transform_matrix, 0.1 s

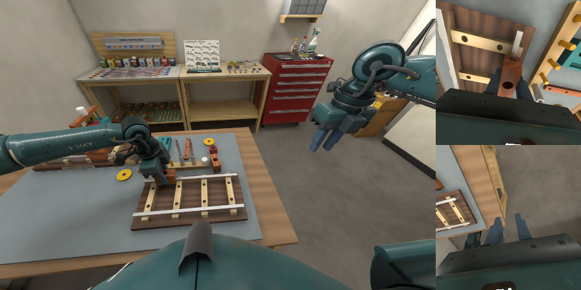R 378 -322 237, 0 0 -100, -2 -100 0, 30. L 436 148 78, 0 -12 -99, 100 -1 0, 30. Base. Camera 112 -8 511, 73 -7 -67, -10 -100 0
right matrix: 1.000 -0.018 -0.004 0.378 -0.018 -1.000 0.004 -0.322 -0.004 -0.004 -1.000 0.237; gripper: 0.030
left matrix: 0.009 1.000 -0.005 0.436 0.993 -0.009 -0.118 0.148 -0.118 -0.004 -0.993 0.078; gripper: 0.030
base: 0.000 0.000 0.000

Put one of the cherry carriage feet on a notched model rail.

right matrix: 1.000 -0.017 -0.004 0.378 -0.017 -1.000 0.004 -0.322 -0.004 -0.004 -1.000 0.237
left matrix: 0.009 1.000 -0.006 0.436 0.991 -0.010 -0.130 0.147 -0.130 -0.005 -0.992 0.077; gripper: 0.020
